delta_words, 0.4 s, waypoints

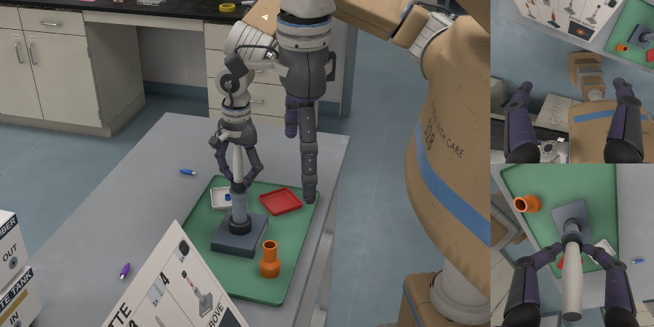R -27 677 1019, 1 100 0, -81 1 58, 29, tips 0 -23 146, 0 23 146. L 60 367 596, 0 100 0, -7 0 100, 126, tips 0 75 146, 0 -74 147. Base. Camera 848, -1 53 85, 100 2 0

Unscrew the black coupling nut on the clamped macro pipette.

R right 1 cw 18 open 2t500498500i500502500 L right 0 tipaway 0
